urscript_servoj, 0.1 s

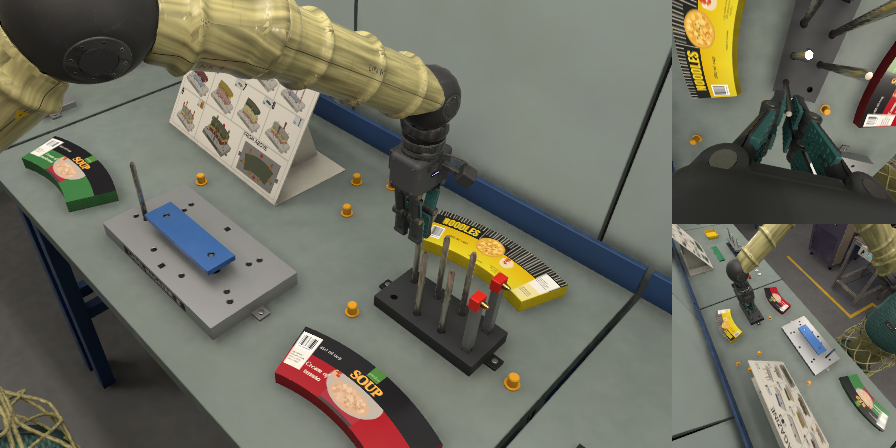R joints 134 24 13 81 -31 -58 -91, 856 -381 141, 0 0 -100, -98 -18 0, 9. Torso joints 605. Base. Camera 341 -927 784, 42 63 -65, 83 -55 1
servoj([2.3457, 0.4252, 0.2191, 1.4196, -0.5409, -1.0127, -1.5908])
rq_move(235)
set_torso([0.605])
set_base([0.000, 0.000, 0.0000])

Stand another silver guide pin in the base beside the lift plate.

servoj([2.3518, 0.4255, 0.2200, 1.4172, -0.5388, -1.0209, -1.5925])
rq_move(255)
set_base([0.000, 0.000, 0.0001])
